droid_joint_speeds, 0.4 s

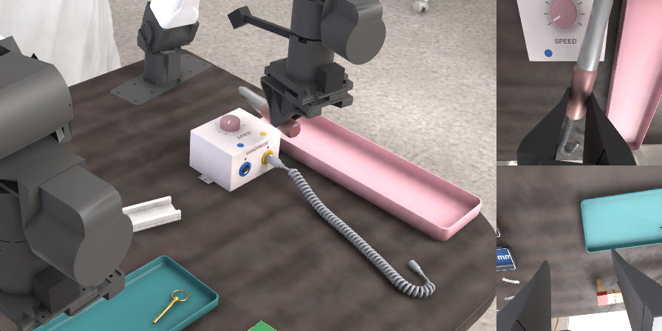R joints 0 27 72 83 88 3, 399 -294 117, -4 3 -100, 6 100 3, 75. L joints 21 26 74 79 91 2, 384 178 111, 1 1 -100, 33 95 1, 23. Camera 838 -577 635, -46 68 -57, 80 59 7

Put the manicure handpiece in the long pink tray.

[0.00, 0.00, 0.00, 0.00, 0.00, 0.00, 0.00, -0.59, 0.04, 0.02, -0.11, 0.00, -0.22, 0.83]
